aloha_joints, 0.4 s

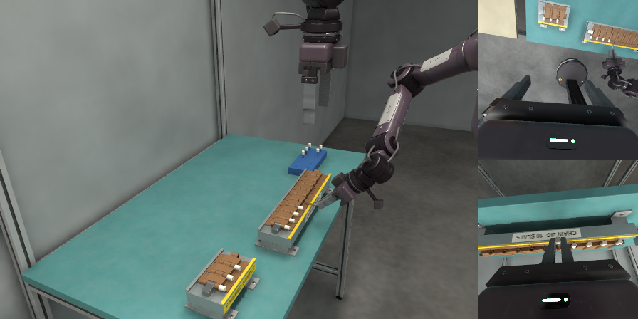R joints 58 34 -110 104 -5 -70 113, 479 -72 80, 71 -4 -70, 6 100 0, 10. L joints -20 141 38 108 -79 46 139, 438 266 481, 0 0 -100, 0 -100 0, 110. Torso joints 887. Base. Camera 293 945 684, 38 -83 -41, -92 -40 -3
[-0.355, 2.454, 0.667, 1.881, -1.379, 0.801, 2.423, 1.00, 1.010, 0.591, -1.919, 1.814, -0.083, -1.225, 1.976, 0.09, 0.887, 0.000, 0.000, 0.000]

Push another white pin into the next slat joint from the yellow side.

[-0.356, 2.454, 0.667, 1.881, -1.379, 0.801, 2.424, 1.00, 0.990, 0.583, -1.865, 1.770, -0.108, -1.208, 1.965, 0.00, 0.887, 0.000, 0.000, 0.000]
